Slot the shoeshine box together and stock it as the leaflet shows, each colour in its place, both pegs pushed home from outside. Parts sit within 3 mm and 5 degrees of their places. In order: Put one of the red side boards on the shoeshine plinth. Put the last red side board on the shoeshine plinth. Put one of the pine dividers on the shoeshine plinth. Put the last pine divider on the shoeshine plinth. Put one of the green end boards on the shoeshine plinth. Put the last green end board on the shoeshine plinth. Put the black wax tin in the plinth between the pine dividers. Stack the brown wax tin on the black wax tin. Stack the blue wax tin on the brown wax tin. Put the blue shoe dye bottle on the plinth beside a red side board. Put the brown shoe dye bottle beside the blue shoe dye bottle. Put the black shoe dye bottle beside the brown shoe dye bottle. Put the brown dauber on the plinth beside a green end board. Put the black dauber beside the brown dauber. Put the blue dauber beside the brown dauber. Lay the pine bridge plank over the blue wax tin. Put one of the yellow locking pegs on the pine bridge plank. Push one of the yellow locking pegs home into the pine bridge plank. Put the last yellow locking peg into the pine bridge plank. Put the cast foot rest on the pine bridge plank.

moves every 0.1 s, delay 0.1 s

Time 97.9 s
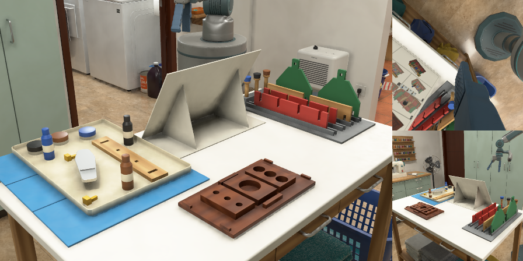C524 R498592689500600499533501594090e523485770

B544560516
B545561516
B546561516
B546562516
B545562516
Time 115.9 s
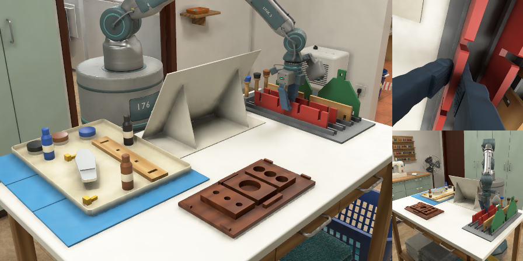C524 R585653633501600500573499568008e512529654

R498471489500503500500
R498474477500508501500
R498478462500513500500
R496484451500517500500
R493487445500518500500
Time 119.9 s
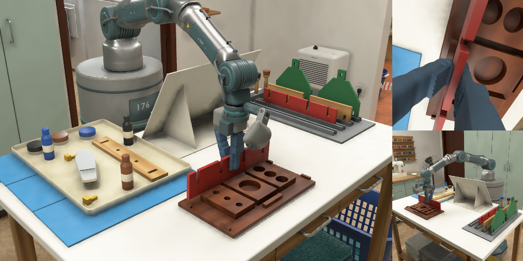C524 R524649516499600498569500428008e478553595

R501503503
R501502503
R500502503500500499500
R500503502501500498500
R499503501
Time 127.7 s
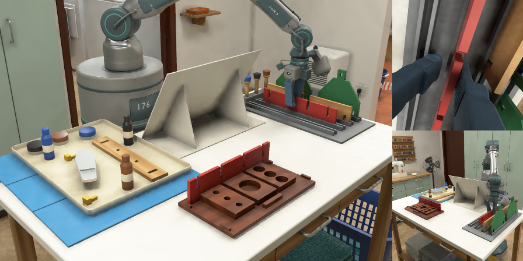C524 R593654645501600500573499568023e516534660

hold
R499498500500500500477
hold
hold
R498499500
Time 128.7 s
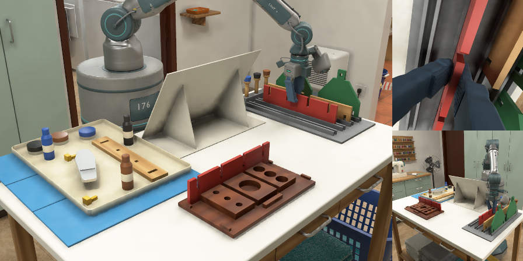C524 R593644645501600500573499568008e513528661

R496443496
R494443494
R491445491
R489446488
R486448483
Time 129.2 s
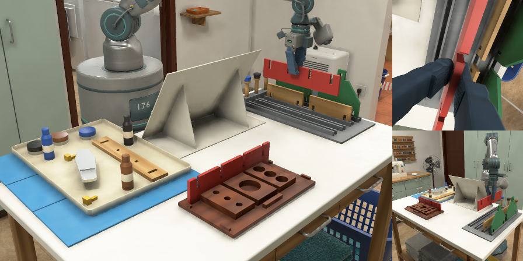C524 R590618642501600500573499568008e502514661

R483449480
R480452477
R479454474
R478455473
R477456472
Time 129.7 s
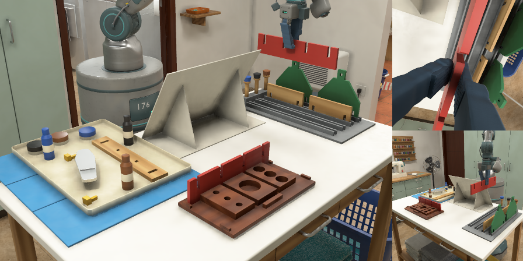C524 R581593630501600501573499568008e491504657

R476457472
R475458471
R475459470
R474460469
R473461468
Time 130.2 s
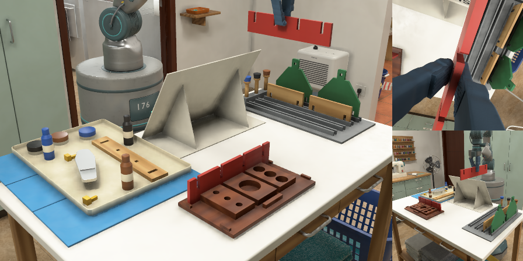C524 R569571614501600500573499569008e481498653

R472464467
R471467465
R469471463
R467479460
R465487459
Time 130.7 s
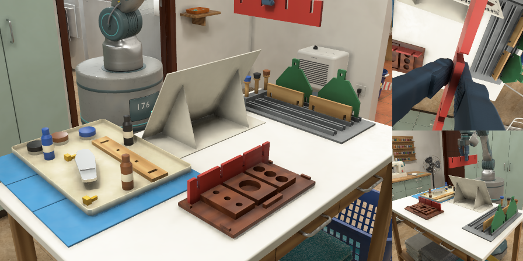C524 R554554595501600500573499569008e474496647

R463495459
R461501461
R460507462
R460510463
R460512464
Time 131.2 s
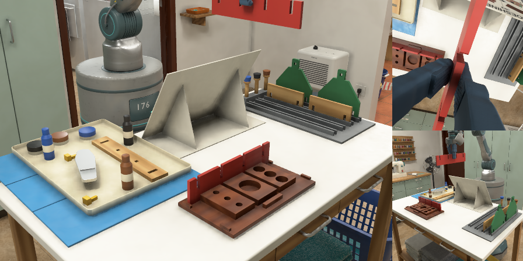C524 R532555571501600501573499569008e466496639

R460513465
R460514465
R460516466
R461517466
R461517467
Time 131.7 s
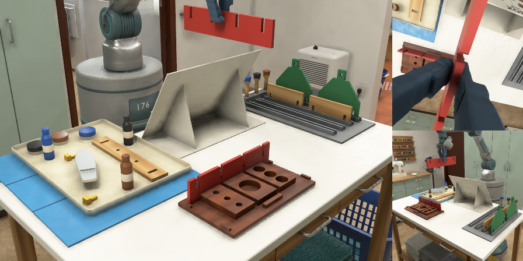C524 R514563553501600500573499569008e459497631

R461518468
R462517470500500500500
R469515475
R478510482
R489504492
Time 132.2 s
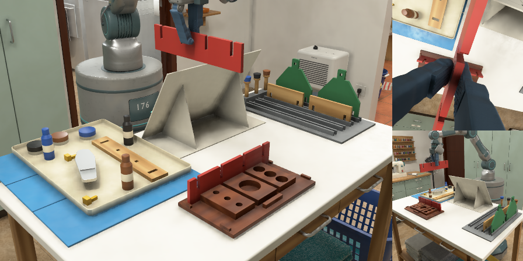C524 R495572537502600501573498569008e454501622

hold
hold
R500498502
hold
hold
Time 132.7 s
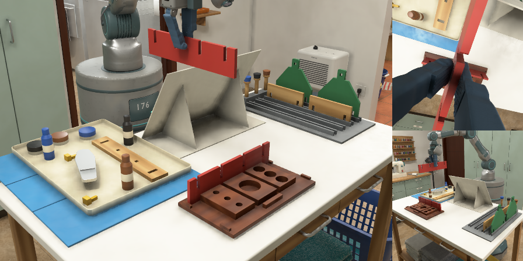C524 R493573535501600500573499569008e454501621

R501498503
hold
hold
R500499502
hold
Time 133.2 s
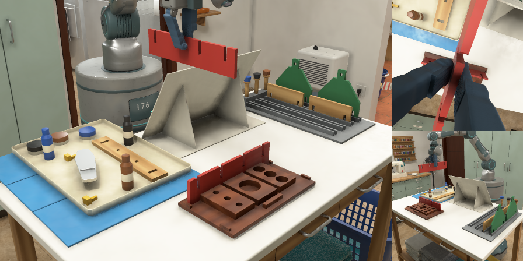C524 R494573536501600500573499569008e454501622

hold
B499499501
B497496504
B495493507
B492489511
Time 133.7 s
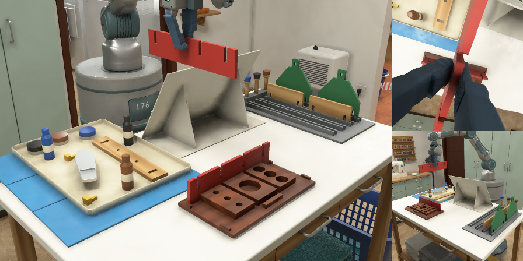C524 R494573536501600500572499569008e452501622

B488485516
B485481520
B483477523
B480473527
B477470531
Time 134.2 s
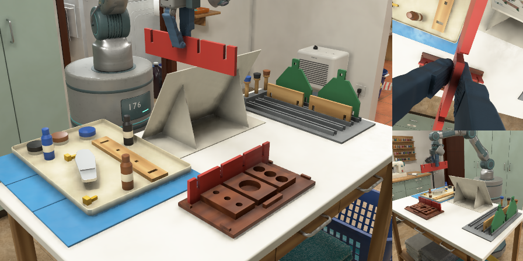C524 R492573540501600500567499574008e444501623

B475467535
B473463538
B471460541
B468457544
B466454547
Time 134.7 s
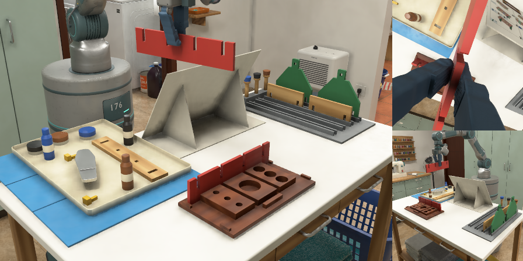C524 R487573547501600501556499583008e428501622

B465451550
R499498501 B463449552
B462447554
B460444556
B459442558
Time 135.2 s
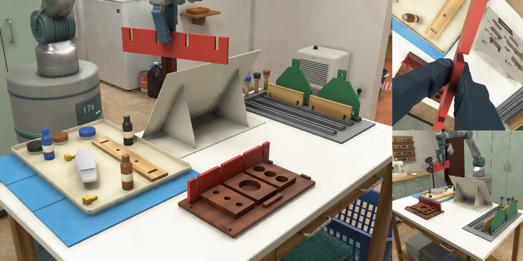C524 R479573557501600501538499593008e406501618

B458441559
B458440561
B457439562
B456438563
B456438563
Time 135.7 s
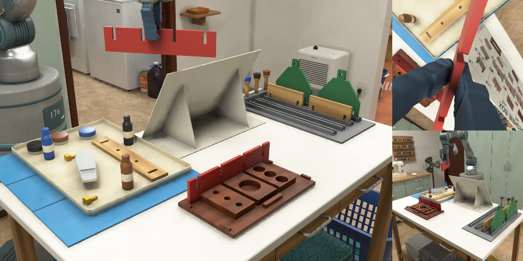C524 R469573564500600501518499598008e383501608

B456437563
B456437563
B456438563
B456439562
B457439561
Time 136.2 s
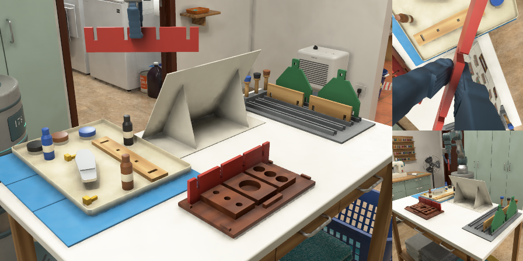C524 R455573569500600501495499600008e362501593

B458440560
B459442559
B460443557
B461445555
B462447553
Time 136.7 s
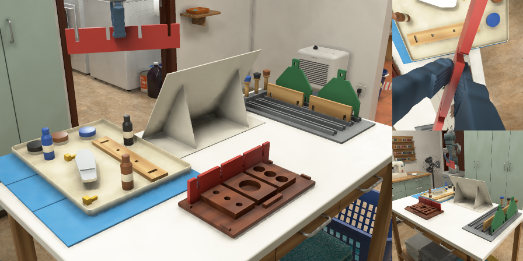C524 R441573571500600501471499596008e346501574

B464450551
B466453549
B467455546
B469458543
B471461540
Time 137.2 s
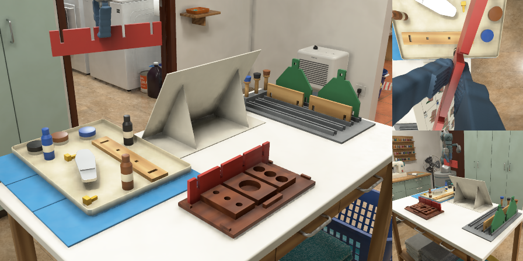C524 R431573571500600501456499590008e337501557

B474465536
B476468533
B479471529
B481475526
B484479522
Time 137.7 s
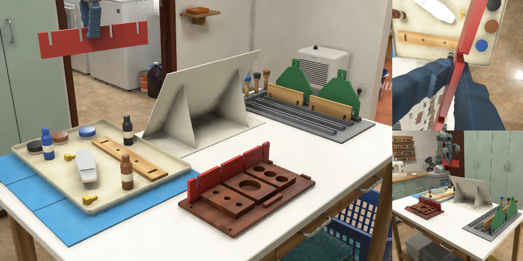C524 R424573570500600501445499584008e332501545

B487483518
B490487514
B493490510
B496494506
hold
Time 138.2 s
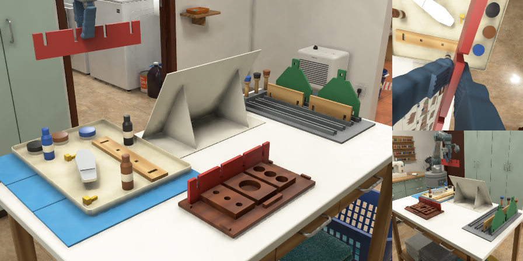C524 R421573569500600501441499580008e331501540

hold
hold
hold
hold
B500498501
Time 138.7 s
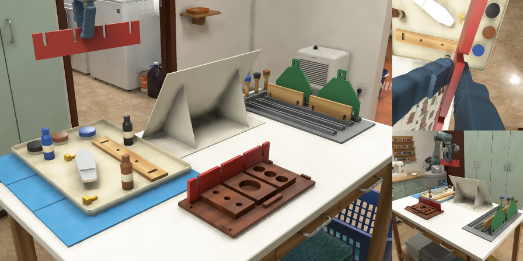C524 R421573569500600501441499580008e330501539

B500493502
B499486503
B499480505
B499473507
B498467508
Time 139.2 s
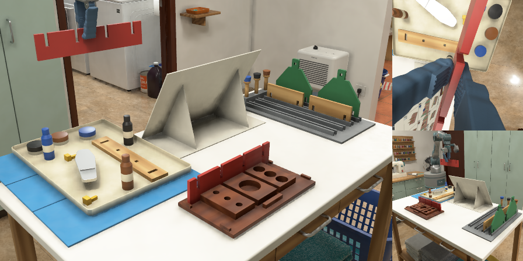C524 R423573565500600501440499580008e335501533

B498461510
B498455511
B498450512
B498446514
B498441515
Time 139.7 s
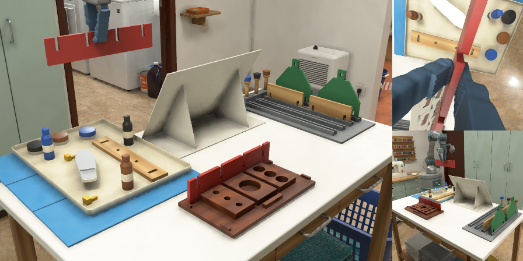C524 R435573553500600501436499577008e348501516

B498437516
B498434516
B498431517
B497428518
B497426518
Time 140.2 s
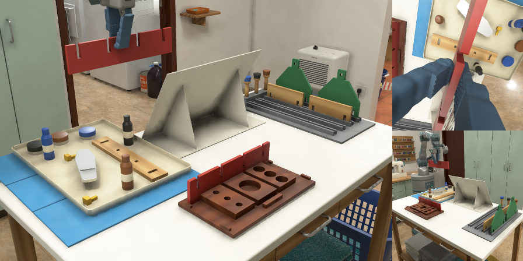C524 R453573535500600501432499573008e369501493

B497426518
B498426519
B498425519
B497426519
B497427518
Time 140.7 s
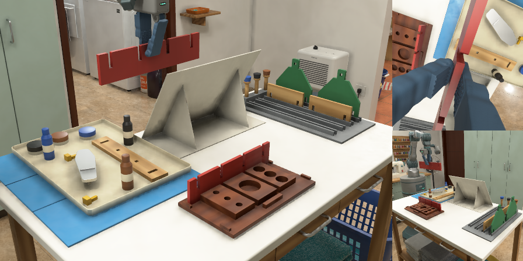C524 R474573516499600501427499568008e393501468

B498429518
B498432517
B498435516
B498438515
B498442515
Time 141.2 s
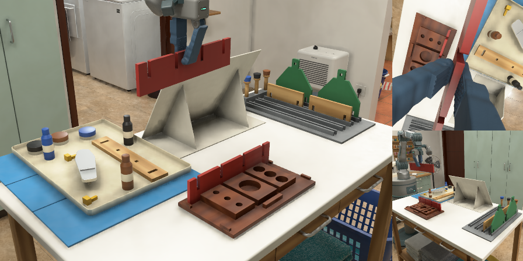C524 R495573499499600501423499563008e417501447

B498447513
B498452512
B498458511
B498463509
B498469508
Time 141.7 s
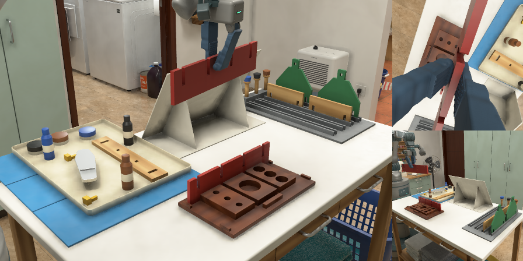C524 R512573488499600501420499560008e434501433

B499475506
B499482505
B500489503
B500495501
hold
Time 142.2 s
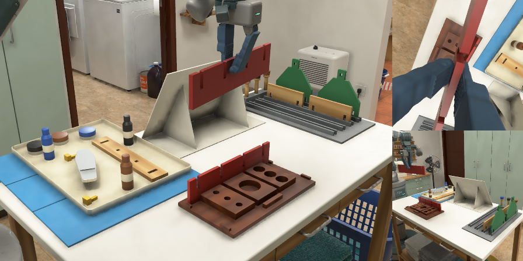C524 R517573484499600501419499558008e440501429

hold
hold
hold
R503510501500501500500
R508523503500502500500
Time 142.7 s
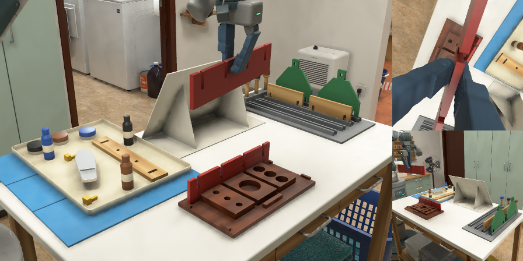C524 R517573484499600501419499559008e441502429

R513536504500503500500
R516542505500503499500
R516545505500503499500
R516545505500504499500
R517545505500504499500
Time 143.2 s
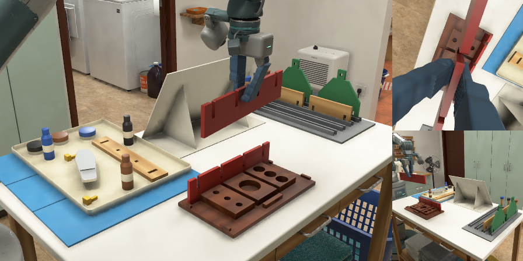C524 R526595487499600500422499563008e451512434

R517545505500504499500
R517545505500504499500
R517545505501504499500
R517545505501503499500
R517545505500503499500
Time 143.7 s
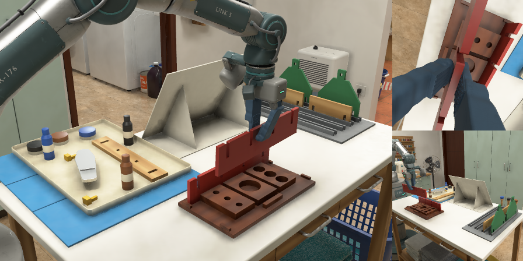C524 R536620490499600500427499569008e462528440

R515545505500503499500
R513544504500503499500
R507536502
R502525501
R499511500
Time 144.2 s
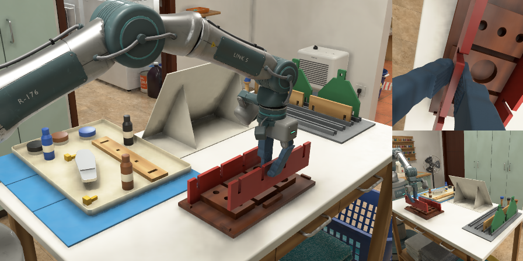C524 R543643492499600500430500572008e469544444

hold
R498498500
hold
hold
hold
R497498500500501500500
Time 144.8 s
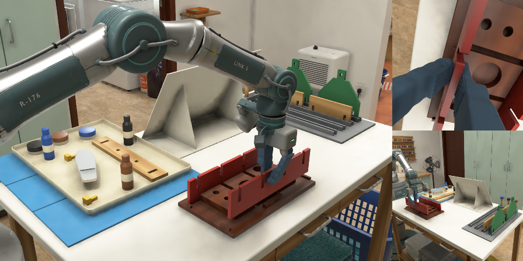C524 R543645492500600500430500572008e469545444

R496500500
R496504500500500501500
R497506500499500501500
R498505501
R497502501
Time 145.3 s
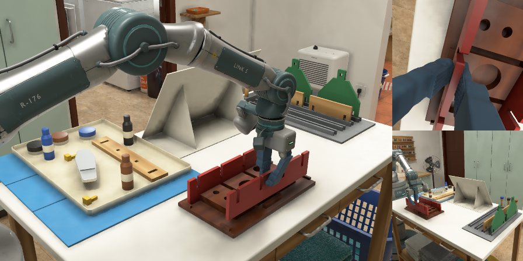C524 R542648492499600499431500572008e469547445

R497502500
R498503500
R500503501
R500501501
R499502500501500499500
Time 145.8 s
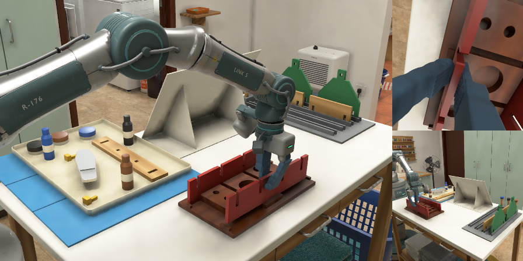C524 R542650493499600499431500572008e470548445

R498503499502500498500
R498503499
R498502499501500499500
hold
hold
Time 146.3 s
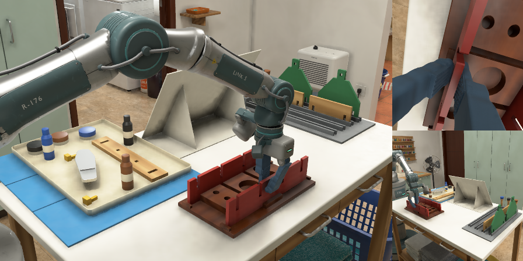C524 R542652493500600501431500572008e469547445

hold
R499499500500500500514
R499499500500500500508
hold
R498499499
hold
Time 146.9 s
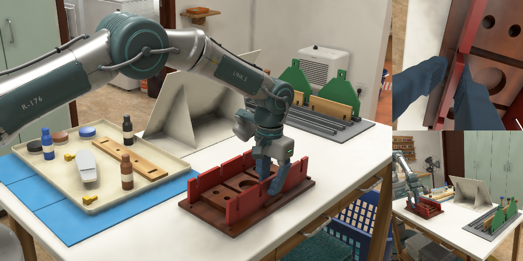C524 R542652493500600501431500572016e470547445

hold
R498497500
R497495501
R497491501
R498486501
R498479500
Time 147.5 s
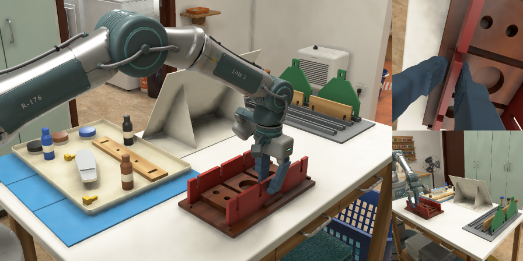C524 R542650493500600501431500572016e469545445

R498473500
R499463499
R499453499
R497445501
R492446504
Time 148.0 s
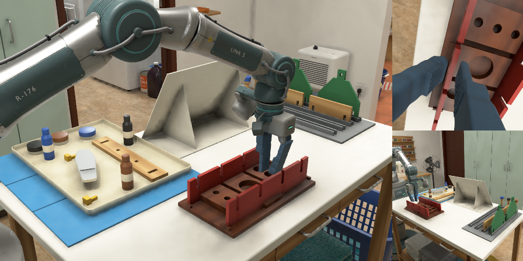C524 R542632493501600501431500572016e465535442

R481456510500500500507
R468472517
R457486523
R452495526
R450499527
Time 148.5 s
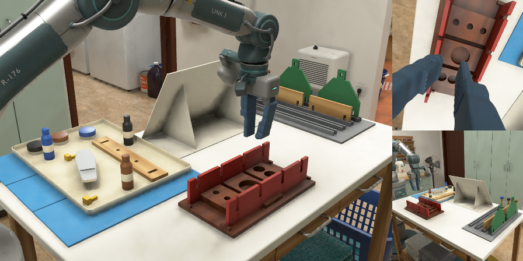C524 R525616503501600501431500572023e453522445

R450500527
R450500527
R451500527
R451500526
R451500527
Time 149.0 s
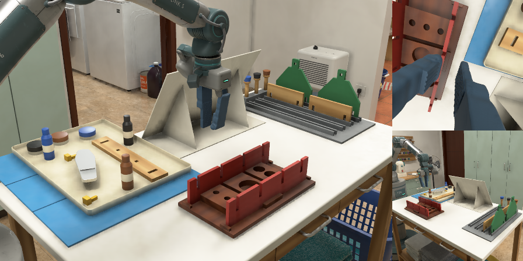C524 R501616516501600501431500572023e440515450

R450501527
R451500527
R451500526500500500500
R451501526
R452500526
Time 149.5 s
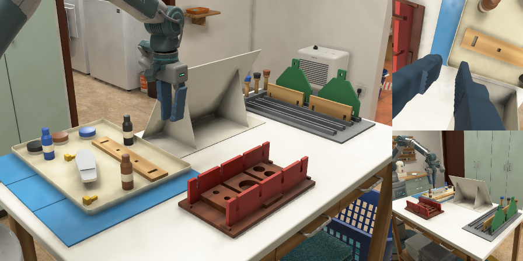C524 R475617531501600501431500572023e428513457

R452500526
R452501526
R452501526
R452500526
R452500526
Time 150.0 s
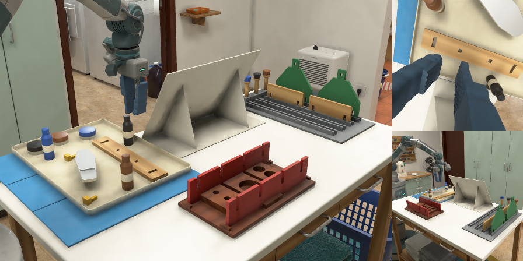C524 R449618545501600501431500572023e416515464

R452500526
R452501526
R452501526
R452500526
R453500526
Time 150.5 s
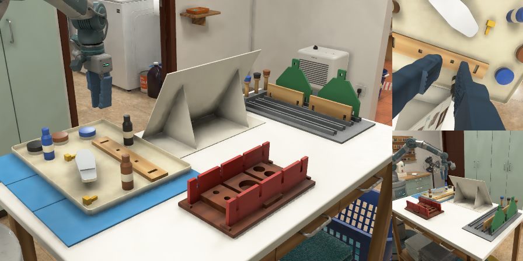C524 R423619560501600500431500572023e404521473

R453501526
R460505522
R472511515
R485511506
hold
